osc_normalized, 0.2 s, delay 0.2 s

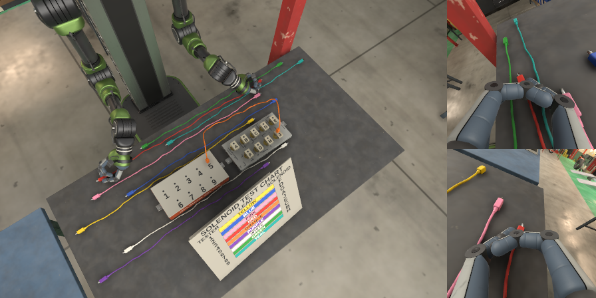R 481 -439 840, -1 -88 -47, -90 -20 39, 0, tips 0 -18 145, 12 -21 98, -12 6 143. L 481 364 839, -1 85 -53, 90 -22 -37, 0, tips 0 14 146, 12 22 98, -12 -6 143. Base. Camera 1035 -244 1979, -30 23 -93, 58 81 1

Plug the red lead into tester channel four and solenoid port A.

[0.000, 0.000, 0.000, 0.000, 0.000, 0.000, 0.99, 0.000, 0.000, 0.000, 0.000, 0.000, 0.000, 0.000, 0.000, 0.000, 0.000, 0.000, 0.000, 0.000, 0.000, 0.000, 1.00, 0.000, 0.000, 0.000, 0.000, 0.000, 0.000, 0.000, 0.000, 0.000, 0.000, 0.000, 0.000]
